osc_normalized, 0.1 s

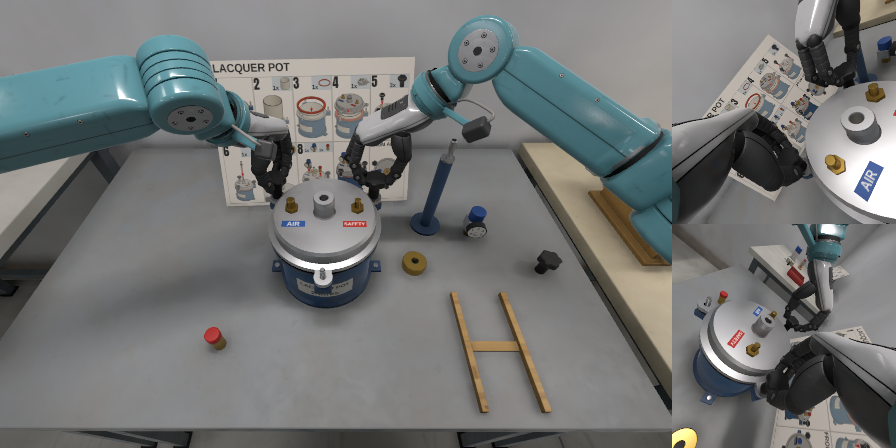R 561 -68 944, 0 0 -100, 19 98 -1, 27, tips 15 26 124, 23 68 125, 5 68 125. L 562 100 943, 0 0 -100, -94 35 0, 27, tips 16 -25 124, 21 -67 125, 4 -67 125. Base. Head 0 50. Camera 176 0 1281, 64 0 -77, 0 -100 0

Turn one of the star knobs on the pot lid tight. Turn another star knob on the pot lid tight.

[0.000, 0.000, 0.000, -0.006, 0.001, -0.280, 0.75, 0.000, 0.000, 0.000, 0.000, 0.000, 0.000, 0.000, 0.000, 0.000, 0.000, 0.000, 0.000, -0.003, 0.000, -0.276, 0.76, 0.000, 0.000, 0.000, 0.000, 0.000, 0.000, 0.000, 0.000, 0.000, 0.000, 0.000, 0.000, 0.000, 0.000]
